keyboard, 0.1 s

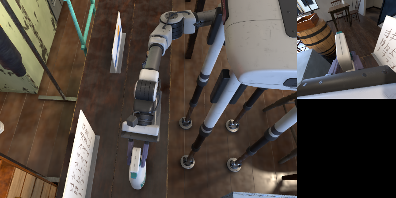R -38 809 195, -14 46 -88, -99 1 16, 33. Camera 1048, 0 89 46, 100 0 0

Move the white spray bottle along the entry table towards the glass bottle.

> a1 r3 w10 e1 x33
